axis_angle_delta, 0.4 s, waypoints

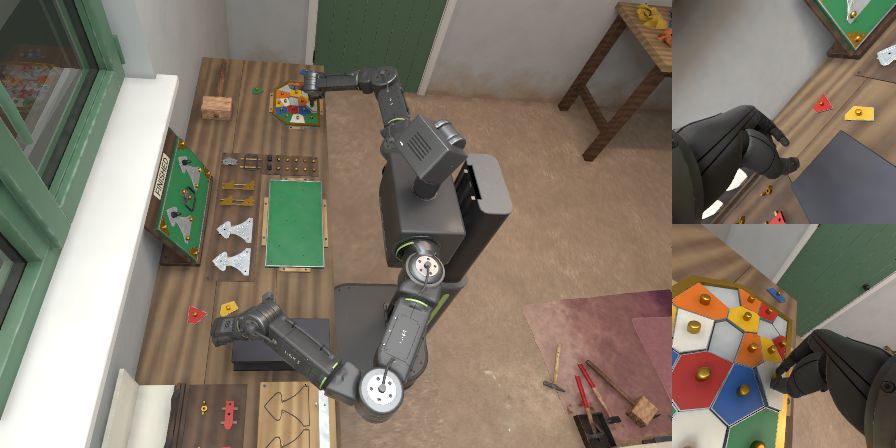R 310 -745 40, 0 -3 -100, -26 -96 3, 1, tips 13 28 105, 13 47 107, 5 37 57, -8 35 50, -18 34 45. L 538 294 141, 0 0 -100, -98 18 0, 10, tips 13 -24 105, 13 -56 105, 5 -36 62, -8 -34 56, -18 -33 50. Base. Camera 406 711 1251, -11 -57 -81, -99 4 11

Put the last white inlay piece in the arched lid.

right position: 0.0 0.0 -0.6; rotation: -0.56 0.03 -0.83 0.3; gripper: 0.0; thumb: 0.1 0.8 -0.2; index: 0.1 -0.8 -0.2; middle: 0.0 0.0 0.0; ring: 0.0 0.0 -0.1
left position: 0.0 0.1 0.0; rotation: 0.18 -0.31 0.93 0.4; gripper: 1.0; thumb: 0.0 0.1 0.0; index: 0.0 -0.1 0.0; middle: 0.0 0.0 0.0; ring: 0.0 0.0 0.0; little: 0.0 0.0 0.0
base: 0.0 0.0 0.0
